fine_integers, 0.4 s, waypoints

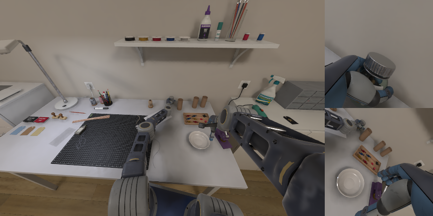R 507 -136 285, 0 0 -100, 100 -3 0, 79, tips 13 -6 104, 18 85 105, 3 86 105, -10 85 102. L 1055 101 35, 79 -57 -21, -59 -81 0, 21, tips 15 -22 102, 17 -58 103, 4 -53 105, -10 -60 102. Camera 145 18 699, 74 16 -65, 21 -98 0
50654,-13596,28520,-22557,-21838,37,7907,1266,-622,10436,1768,8456,10544,333,8632,10529,-1049,8523,10224,105465,10083,3514,20780,-6736,16730,2110,1475,-2192,10219,1702,-5846,10347,420,-5278,10464,-1035,-5956,10175

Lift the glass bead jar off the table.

53022,-11691,28826,-25209,-18755,-46,6865,1266,-22,10436,1771,8077,10531,335,7860,10482,-1047,7752,10221,102206,11684,6937,20767,-6735,16727,388,1555,-5522,8807,1701,-4194,9960,419,-3167,9603,-1009,-4809,9927
